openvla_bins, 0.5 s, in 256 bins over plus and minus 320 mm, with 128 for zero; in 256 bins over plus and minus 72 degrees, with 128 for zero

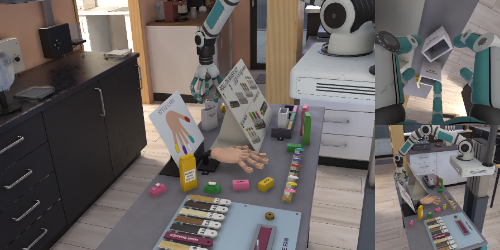R 89 -123 1714, 7 91 40, -60 -28 75, 89, tips 0 -53 146, 50 -16 146, 31 42 146, -31 42 146, -50 -16 146. Base. Camera 725, -6 -91 -40

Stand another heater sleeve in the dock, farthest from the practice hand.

129 136 131 128 128 128 127 128 130 128 126 128 128 127 126 128 129 127 128 130 128 128 128 128 128
